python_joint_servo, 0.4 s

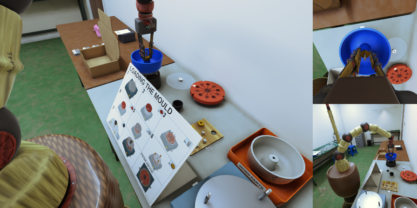R joints -31 39 22 62 0 56 -42, 660 376 184, 0 0 -100, 95 -30 0, 28. Torso joints 246. Base. Camera 141 -269 613, 49 54 -69, 74 -67 1
arm.servo_j([-0.536, 0.688, 0.383, 1.085, 0.002, 0.979, -0.730])
arm.gripper.move(0.028)
torso.move(0.246)
base.move(0.000, 0.000, 0.000)

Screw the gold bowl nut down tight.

arm.servo_j([-0.535, 0.683, 0.384, 1.090, 0.002, 0.977, 0.203])
arm.gripper.move(0.000)
